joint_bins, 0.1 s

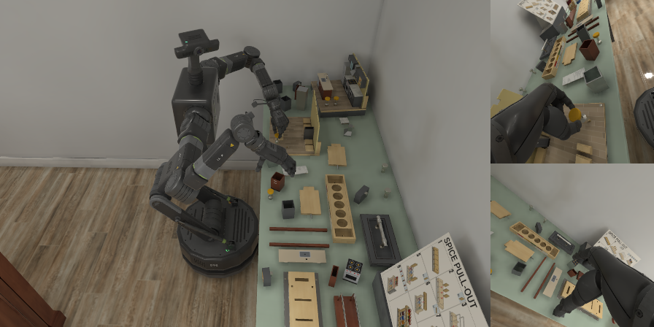R joints -44 88 91 107 92 -98 15, 335 -478 1222, 0 0 -100, 100 0 0, 96, tips 15 -12 123, 21 106 124, 4 106 125, -13 107 122, -28 104 102. L joints 75 55 -93 125 62 -45 16, 362 103 900, 1 -1 -100, -50 87 -1, 13, tips 15 -27 124, 15 -66 125, 7 -45 63, -10 -42 56, -22 -42 51. Torso joints 321. Base. Camera 305 -1383 2124, -6 72 -69, 100 5 -3

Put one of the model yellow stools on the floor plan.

128 128 128 128 128 128 128 255 128 128 128 128 128 128 128 128 128 128 128 128 128 128 128 127 128 128 128 127 129 128 0 128 128 128 128 128 128 128 128 128 128 128 128 128 128 128 128 128 128 128
